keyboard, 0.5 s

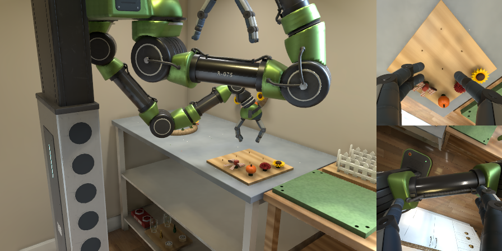R 86 21 807, -1 100 0, 90 1 -44, 126, tips 0 -75 146, 12 74 147, -12 74 147. L 265 458 1304, 0 100 1, 96 0 -29, 53, tips 0 36 145, 12 -35 147, -12 -34 146. Base. Camera 1371, 0 30 96, 100 -1 0

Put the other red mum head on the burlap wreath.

L> d39 f18 s80 e7
